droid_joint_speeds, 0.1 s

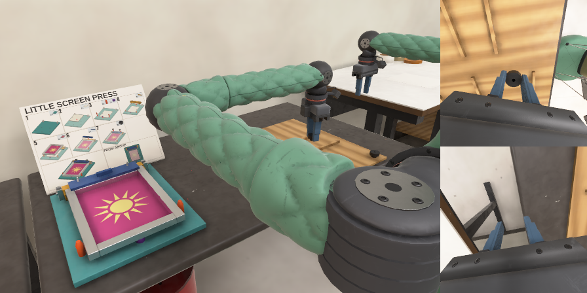R joints 95 66 -92 82 91 -93 12, 822 -631 888, 0 0 -100, -7 100 0, 44. L joints 92 11 -90 102 91 -89 166, 649 -197 855, 0 0 -100, -97 26 0, 31. Torso joints 507. Base. Camera -90 522 1322, 80 -40 -45, -46 -88 -5

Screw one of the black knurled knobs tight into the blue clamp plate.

[0.02, 0.00, 0.04, -0.01, 0.00, -0.05, -0.01, 0.60, 0.01, 0.39, 0.06, 0.15, 0.03, -0.06, 0.07, 1.00, -0.035, 0.000, 0.000, 0.00]
